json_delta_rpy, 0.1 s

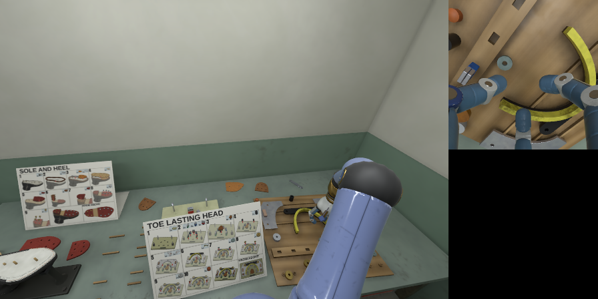R 425 -357 110, 0 1 -100, 100 8 1, 39, tips 0 -28 146, 24 14 146, -24 14 147. Base. Camera 28 136 808, 82 -14 -56, -16 -99 0

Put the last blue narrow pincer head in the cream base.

{"arm": {"position": {"x": -14.1, "y": -12.6, "z": -2.9}, "rotation": {"roll": -0.2, "pitch": 0.0, "yaw": -2.0}}}
